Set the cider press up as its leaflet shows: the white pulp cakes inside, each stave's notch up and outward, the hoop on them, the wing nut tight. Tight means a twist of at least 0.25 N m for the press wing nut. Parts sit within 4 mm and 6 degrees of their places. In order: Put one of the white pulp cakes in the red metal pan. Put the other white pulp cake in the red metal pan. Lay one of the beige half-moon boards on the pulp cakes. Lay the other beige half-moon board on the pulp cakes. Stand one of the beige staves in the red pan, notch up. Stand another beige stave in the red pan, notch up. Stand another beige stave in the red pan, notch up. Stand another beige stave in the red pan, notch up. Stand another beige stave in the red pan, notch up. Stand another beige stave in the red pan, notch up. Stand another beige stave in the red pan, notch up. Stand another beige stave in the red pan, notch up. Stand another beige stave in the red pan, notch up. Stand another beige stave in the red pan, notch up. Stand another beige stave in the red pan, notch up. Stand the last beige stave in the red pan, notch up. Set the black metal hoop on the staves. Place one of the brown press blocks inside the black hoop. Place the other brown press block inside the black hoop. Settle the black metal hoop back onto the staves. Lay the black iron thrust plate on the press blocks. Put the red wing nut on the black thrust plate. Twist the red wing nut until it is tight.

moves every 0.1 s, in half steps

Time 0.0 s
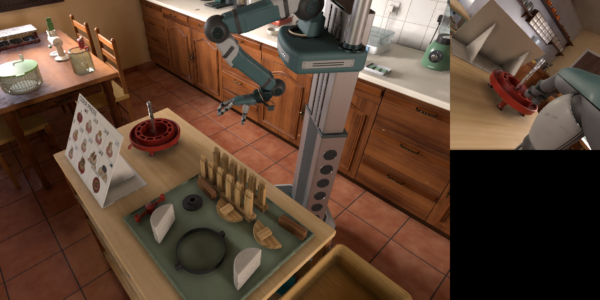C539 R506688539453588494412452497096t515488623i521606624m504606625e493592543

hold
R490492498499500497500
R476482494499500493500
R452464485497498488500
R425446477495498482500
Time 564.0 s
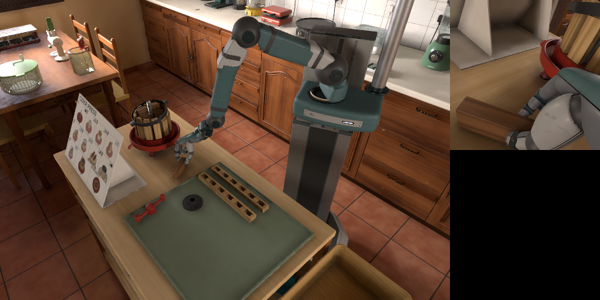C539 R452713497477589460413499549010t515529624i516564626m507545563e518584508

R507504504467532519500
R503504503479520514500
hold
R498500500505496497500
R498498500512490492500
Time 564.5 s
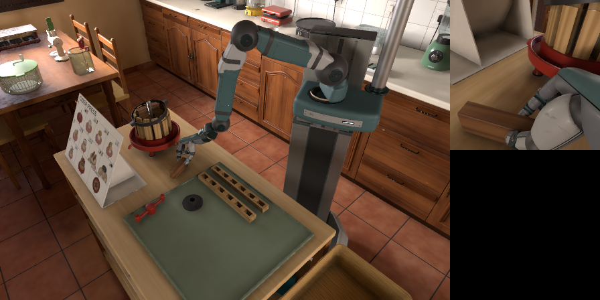C539 R452713497468583454418500557010t516529624i516563626m507545563e517587508

hold
hold
hold
Rt501510497i501491497
Rt501514496i502487496
Rt501515496i502486495
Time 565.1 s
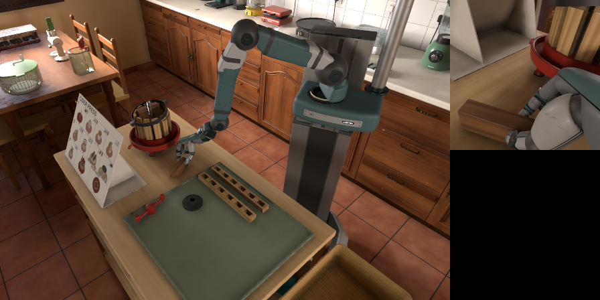C539 R452713498470584455417500555010t516529624i516563625m507545563e518586508

hold
hold
R500480500
R500460500
R500452500
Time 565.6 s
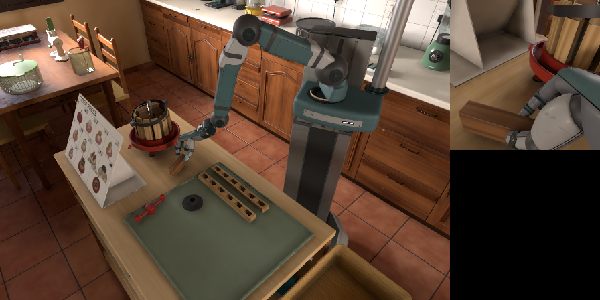C539 R452708498470584455417500555010t516529624i515563625m507545563e519582509

R500458500
R500474498
hold
hold
R500500500
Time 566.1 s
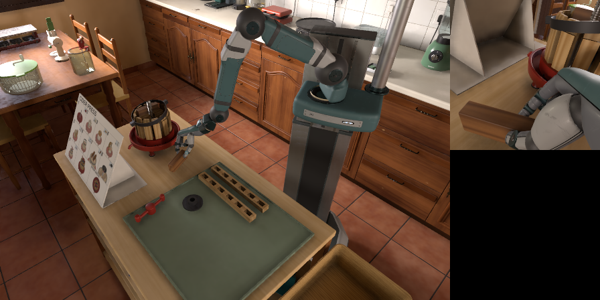C539 R452703497470584455417500555010t516529624i515563625m507545563e522577509

R500496502
R495482505
R489462512500502500500
R483432523498506500500
R477406530498508502500
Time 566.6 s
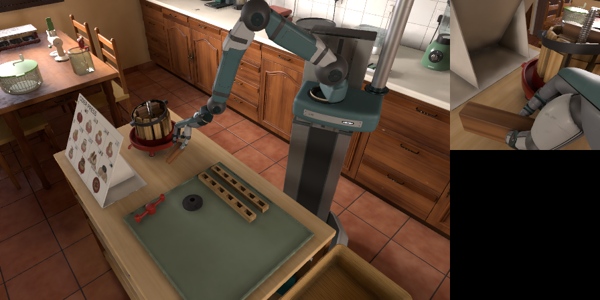C539 R449692501469584456419500558010t516529624i515563625m507545563e526571510

R474388535498510502500
R471384541498510502500
R467396550498512502500
R460414561496514501500
R452444580495518503500
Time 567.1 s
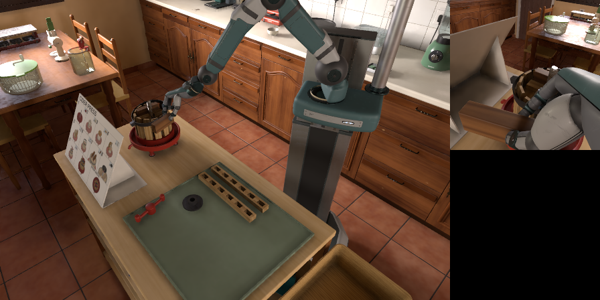C539 R439665515462582457426501567010t516529624i515563625m507545563e539556515

R448470597495522505500
R448490607495522505500
R453502604495520505500
R466512583497516503500
R481520557499510504500
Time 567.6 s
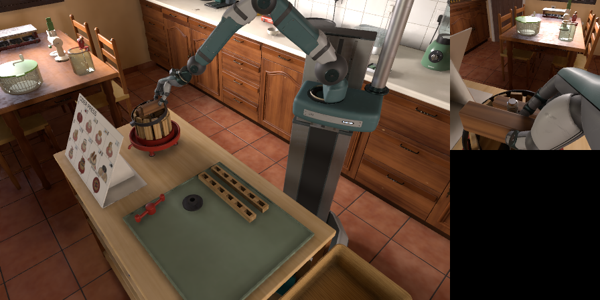C539 R427664539452579461439502579010t516529624i515563625m507545563e534562524

R492522529500506502500
R499518512
R502510502
R502504500
hold
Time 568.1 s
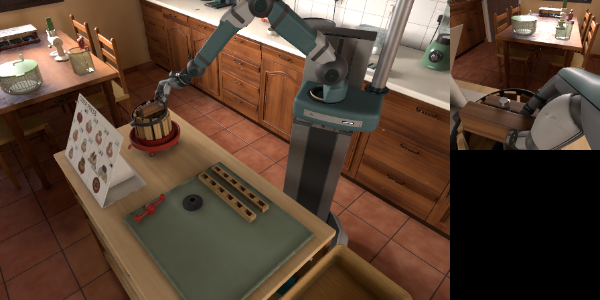C539 R426667542451579462440502580010t516529624i515563625m507545563e532565526

hold
hold
R500504500500500502500
R500508500
R500512500
R502512498
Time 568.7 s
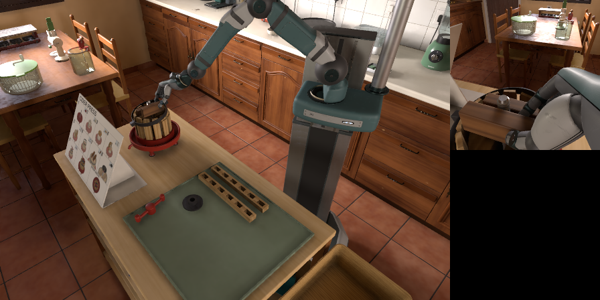C539 R426669542451578462440501580010t516529624i515563625m507545563e531566526

R503510497
R503508497
R503508497
R502510498
R500510500t500515496i502486496
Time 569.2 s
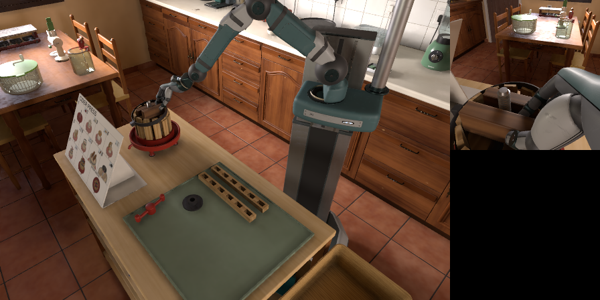C539 R427672541451578462440501580010t516529624i515563625m507545563e530567526

R500510500
R500510500
R500508500
R500508500
R500510500
